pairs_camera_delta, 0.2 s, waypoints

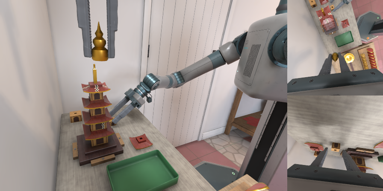R -149 106 700, -73 68 -10, 44 35 -83, 62. L -76 -79 247, -6 93 35, 97 -2 24, 26. Base. Camera 396, 6 -93 -35

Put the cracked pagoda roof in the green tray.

R: position x=+29 y=-47 z=-13 rotation rx=+0.1 ry=-0.8 rz=-0.4 | L: position x=+1 y=+0 z=+0 rotation rx=+0.1 ry=-0.5 rz=+0.0 grip=-26 | base forward=+0 left=+0 turn_left=+0.0
